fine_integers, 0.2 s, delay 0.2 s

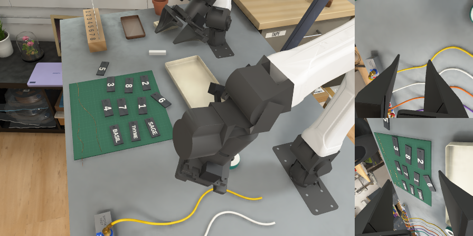R 279 -190 128, 65 13 -75, -75 -7 -66, 75. L 337 257 131, 29 -22 -93, -85 40 -36, 44. Camera 476 586 640, -20 -64 -74, -96 28 1
27853,-19003,12833,-18758,16560,-5733,7500,33706,25656,13061,-15697,25100,-5173,4400

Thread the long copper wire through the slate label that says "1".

29597,-18351,12026,-15950,19172,-5183,7500,33153,24832,12894,-11898,26808,-5205,4400
